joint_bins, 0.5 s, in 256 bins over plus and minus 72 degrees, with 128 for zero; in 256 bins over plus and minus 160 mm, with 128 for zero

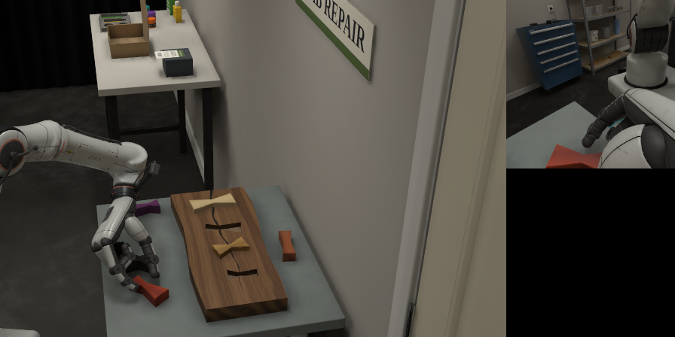R joints -61 29 96 -72 128 163, 400 278 36, 53 -40 -74, -61 -80 -1, 19, tips 30 37 177, 30 97 178, 8 57 91, -14 54 83, -30 53 77. Torso joints 387. Base. Camera 754 -1006 1090, -7 86 -50, 100 8 1

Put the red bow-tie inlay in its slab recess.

129 129 129 131 123 131 35 128 128 128 128 128 128 128 128 128 128 128 128 128 128 128 128 128 128 128
